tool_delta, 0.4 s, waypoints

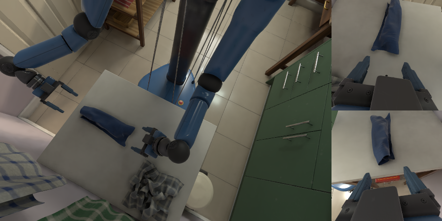R -397 693 244, 64 66 -38, -45 -7 -89, 85. L -55 671 76, -62 74 26, 45 6 89, 85. Base. Camera 1521, 8 95 30, 100 -8 0

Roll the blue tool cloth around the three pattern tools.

R508506504501489500480 L506495507499491502483 B500500500
